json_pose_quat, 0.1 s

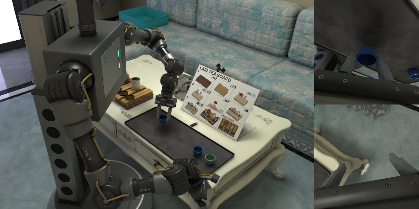R 558 -189 548, 47 14 -87, 13 -99 -9, 110. L 275 331 539, -9 -33 -94, 97 -26 0, 48. Base. Camera 522 -1007 1505, -17 82 -54, 98 21 0
{"right": {"position": [0.558, -0.189, 0.548], "rotation": [0.062, -0.965, -0.052, -0.248], "gripper": 0.110}, "left": {"position": [0.275, 0.331, 0.539], "rotation": [0.104, 0.781, 0.601, -0.136], "gripper": 0.048}, "base": [0.000, 0.000, 0.000]}

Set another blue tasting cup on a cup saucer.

{"right": {"position": [0.558, -0.189, 0.547]}, "left": {"position": [0.231, 0.368, 0.543], "rotation": [0.109, 0.769, 0.615, -0.136], "gripper": 0.046}}
